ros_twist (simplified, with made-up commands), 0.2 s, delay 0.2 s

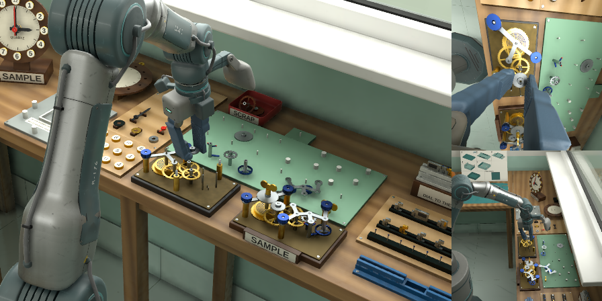R 578 -21 77, 13 -6 -99, 86 -49 14, 24. Base. Camera -617 -439 934, 79 24 -56, 32 -95 5

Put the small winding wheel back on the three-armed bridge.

twist: {linear: {x: -0.029, y: 0.049, z: -0.028}, angular: {x: 0.25, y: -0.11, z: -1.12}}
gripper: {position: 0.021}
cmd_vel: {linear: {x: 0.000, y: 0.000}, angular: {z: 0.00}}
